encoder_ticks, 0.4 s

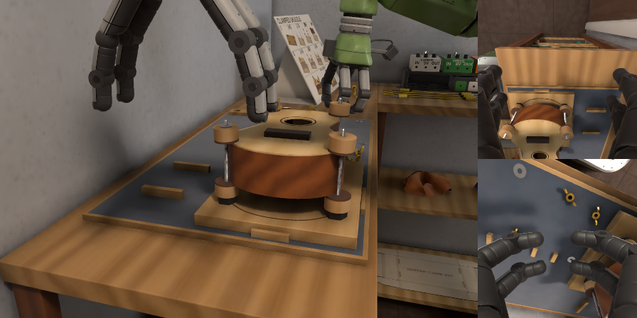R joints -16 -36 52 94 134 131 35, 377 -109 97, 10 4 -99, -39 92 0, 26, tips 18 -21 131, 18 21 131, -18 21 130, -18 -21 131. L joints 26 -5 72 50 71 -160 -136, 478 396 220, 0 0 -100, 100 0 0, 126, tips 18 71 147, 18 -71 147, -18 -71 147, -18 71 147. Torso joints 779. Base. Camera 324 726 293, 28 -90 -34, -95 -30 0
1868,1641,2636,3119,3567,3534,2452,26,18,-21,131,18,21,131,-18,21,130,-18,-21,131,2349,1996,2864,2616,2852,224,503,126,18,71,147,18,-71,147,-18,-71,147,-18,71,147,779,0,0,2048

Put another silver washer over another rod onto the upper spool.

2014,1595,2531,3160,3680,3371,2404,26,18,-21,131,18,22,131,-18,21,130,-18,-21,131,2348,1998,2862,2616,2851,225,502,126,18,71,147,18,-71,147,-18,-71,147,-18,70,147,779,0,0,2048
